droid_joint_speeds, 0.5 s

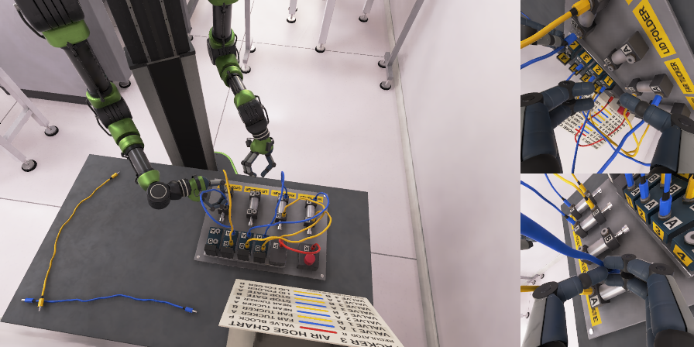R joints -10 -5 85 80 -83 36, 458 44 98, 41 70 -58, 60 -69 -41, 0, tips 0 -8 128, 12 4 133, -12 2 128. L joints -2 -27 123 -15 -66 -62, 435 179 141, 64 -42 -64, 2 85 -53, 31, tips 0 24 129, 12 -24 130, -12 -24 130. Torso joints 751. Base. Camera 925 -40 1073, -46 22 -86, 39 92 2

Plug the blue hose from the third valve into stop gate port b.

[0.03, 0.01, -0.02, 0.00, -0.02, -0.01, 1.00, 0.000, 0.000, 0.000, 0.000, 0.000, 0.000, 0.000, 0.000, 0.000, 0.00, 0.00, 0.00, 0.00, 0.00, 0.00, 0.75, 0.000, 0.000, 0.000, 0.000, 0.000, 0.000, 0.000, 0.000, 0.000, 0.000, 0.000, 0.000, 0.000]
